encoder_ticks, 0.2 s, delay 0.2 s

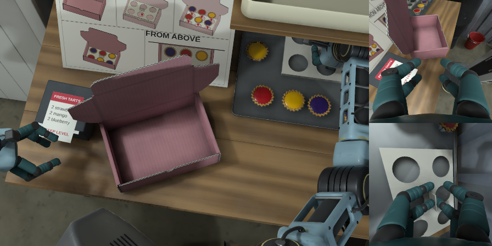R joints 38 40 -14 56 52 -68 3, 617 -468 40, 45 9 -89, 86 -32 40, 17, tips 19 -1 127, 19 32 131, -19 14 131, -19 2 123. L joints 7 82 -22 124 -59 54 -157, 374 179 158, 6 -76 -64, -100 -8 0, 36, tips 19 26 131, 19 -26 131, -19 -26 131, -19 26 131. Torso joints 724. Base. Camera 33 -100 1255, 33 -1 -94, -8 -100 -2
2477,2507,1890,2689,2635,1271,2088,17,19,-1,127,19,32,131,-19,14,131,-19,2,123,2130,2984,1796,3459,1372,2657,261,36,19,26,131,19,-26,131,-19,-26,131,-19,26,131,724,0,0,2048

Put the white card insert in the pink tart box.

2438,2547,1914,2795,2649,1219,2136,17,19,0,127,19,32,131,-19,2,126,-19,8,120,2129,2987,1797,3461,1373,2656,262,36,19,26,131,19,-26,131,-19,-26,131,-19,26,131,724,0,0,2048
